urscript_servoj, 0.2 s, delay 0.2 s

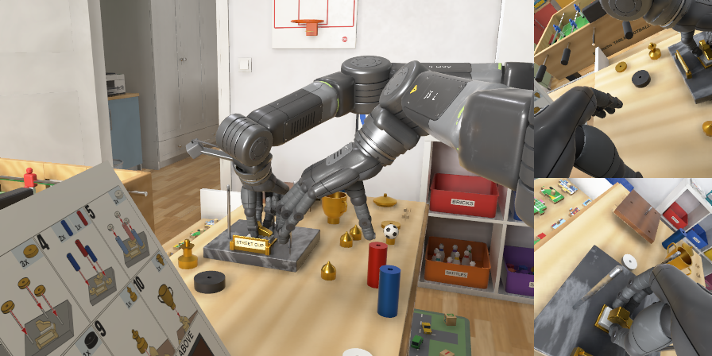R joints 101 26 -108 67 81 -108 152, 574 -280 793, 1 -1 -100, -38 -92 1, 16, tips 15 30 123, 23 61 125, 5 61 123, -10 43 56, -22 42 51. L joints 99 20 -88 111 55 -80 86, 481 -44 879, -3 -14 -99, -98 18 0, 96, tips 15 12 123, 21 -106 124, 4 -106 125, -13 -107 122, -28 -104 102. Torso joints 189. Base. Camera 596 604 1125, -4 -97 -25, -100 5 0
servoj([1.7590, 0.4474, -1.8855, 1.1683, 1.4054, -1.8844, 2.6575]) # right
rq_move(212) # right
set_thumb([0.015, 0.030, 0.123]) # right
set_index([0.023, 0.061, 0.125]) # right
set_middle([0.005, 0.061, 0.123]) # right
set_ring([-0.010, 0.043, 0.056]) # right
set_little([-0.022, 0.042, 0.051]) # right
servoj([1.7249, 0.3573, -1.5368, 1.9452, 0.9547, -1.3888, 1.5079]) # left
rq_move(0) # left
set_thumb([0.015, 0.012, 0.123]) # left
set_index([0.021, -0.106, 0.124]) # left
set_middle([0.004, -0.106, 0.125]) # left
set_ring([-0.013, -0.107, 0.122]) # left
set_little([-0.028, -0.104, 0.102]) # left
set_torso([0.189])
set_base([0.000, 0.000, 0.0000])

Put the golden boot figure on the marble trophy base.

servoj([1.7582, 0.4471, -1.8868, 1.1674, 1.4038, -1.8852, 2.6570]) # right
rq_move(175) # right
set_thumb([0.016, 0.023, 0.124]) # right
set_index([0.023, 0.068, 0.125]) # right
set_middle([0.006, 0.068, 0.125]) # right
set_ring([-0.010, 0.041, 0.063]) # right
set_little([-0.021, 0.040, 0.057]) # right
set_base([0.000, 0.000, 0.0004])
